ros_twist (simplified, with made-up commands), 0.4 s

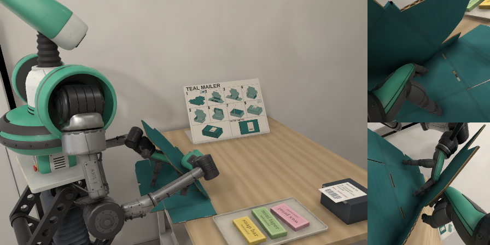R 414 -170 59, 55 37 -75, -16 93 34, 26, tips 15 26 124, 21 68 125, 4 68 125, -13 68 122, -28 70 109. L 337 -90 17, 0 -2 -100, -96 29 -1, 96, tips 15 12 123, 21 -105 124, 4 -106 125, -13 -107 121, -28 -103 103. Base. Camera -180 -964 624, 54 77 -35, 81 -59 -5

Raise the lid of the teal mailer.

right_twist: {linear: {x: 0.072, y: -0.044, z: 0.010}, angular: {x: 0.39, y: 1.07, z: -0.13}}
right_gripper: {position: 0.027}
right_thumb: {thumb_x: 0.000, thumb_y: 0.000, thumb_z: 0.000}
right_index: {index_x: -0.002, index_y: -0.002, index_z: -0.003}
right_middle: {middle_x: 0.000, middle_y: 0.000, middle_z: 0.000}
right_ring: {ring_x: 0.000, ring_y: 0.000, ring_z: 0.000}
right_little: {little_x: 0.000, little_y: 0.000, little_z: 0.000}
left_twist: {linear: {x: 0.000, y: 0.000, z: 0.000}, angular: {x: 0.00, y: 0.00, z: 0.00}}
left_gripper: {position: 0.096}
left_thumb: {thumb_x: 0.000, thumb_y: 0.000, thumb_z: 0.000}
left_index: {index_x: 0.000, index_y: 0.000, index_z: 0.000}
left_middle: {middle_x: 0.000, middle_y: 0.000, middle_z: 0.000}
left_ring: {ring_x: 0.000, ring_y: 0.000, ring_z: 0.000}
left_little: {little_x: 0.000, little_y: 0.000, little_z: 0.000}
cmd_vel: {linear: {x: 0.000, y: 0.000}, angular: {z: 0.000}}
